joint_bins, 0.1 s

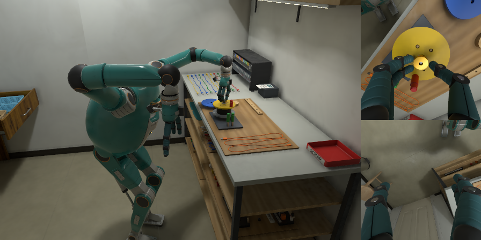R joints 52 133 -25 100 -51 90 96, 367 -485 296, 0 0 -100, 0 100 0, 126, tips 0 -75 146, 12 74 147, -12 74 147. L joints 97 85 -64 106 -82 90 109, 492 311 141, 1 -1 -100, 43 90 0, 31, tips 0 25 145, 12 -23 146, -12 -22 146. Torso joints 401. Base. Camera 592 -1274 785, -21 87 -45, 97 23 -2

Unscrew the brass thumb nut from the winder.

128 128 128 128 128 128 128 255 128 128 128 128 128 128 128 128 128 128 127 128 127 128 129 85 76 128 128 128 128 128 128 128 128 128 128 128 128 128
